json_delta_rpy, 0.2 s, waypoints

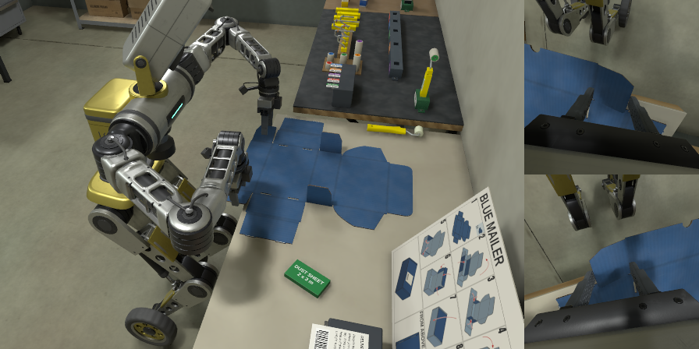R 294 -57 817, 0 18 -98, 1 98 18, 62. L 297 280 816, 0 -17 -99, 1 99 -17, 62. Base. Camera 580 -881 1658, -19 72 -66, 97 24 -1

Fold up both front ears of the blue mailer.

{"right": {"position": {"x": 0.4, "y": 23.2, "z": 45.1}, "rotation": {"roll": 17.5, "pitch": -0.3, "yaw": -0.2}, "grip": 0.55}, "left": {"position": {"x": -0.3, "y": -23.5, "z": 45.0}, "rotation": {"roll": -17.8, "pitch": 0.1, "yaw": -0.2}, "grip": 0.55}, "base": {"forward": 0.0, "left": 0.1, "turn_left": 0.0}}
